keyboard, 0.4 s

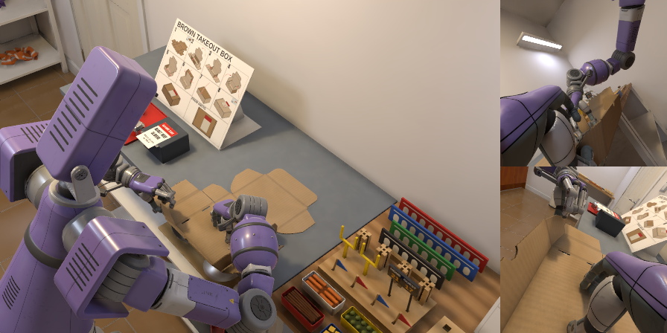R -62 1254 1029, -8 100 -1, -49 -3 87, 53, tips 15 13 124, 21 80 125, 4 80 125, -12 81 122. L -218 1218 1072, 62 70 -34, -62 71 34, 26, tips 17 -18 106, 16 -75 108, 6 -44 74, -10 -41 66. Base. Camera 1272, 1 69 72, 100 -1 0

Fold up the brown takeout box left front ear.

R> x2 L> d46 r4 s4 e6 x1
